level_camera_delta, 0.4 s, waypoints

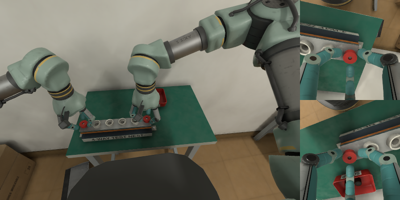R -13 415 306, 0 100 0, -73 0 68, 37, tips 0 -27 147, 23 13 147, -22 13 147. L -255 415 281, 0 100 0, -69 0 -72, 37, tips 0 26 147, 23 -13 147, -23 -13 146. Base. Camera 503, 0 72 69, 100 0 0

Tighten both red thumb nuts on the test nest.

R500506500500500500485t500505500i492495500m506496500 L500504500500500500485t500493500i492504500m506503500 B500500500
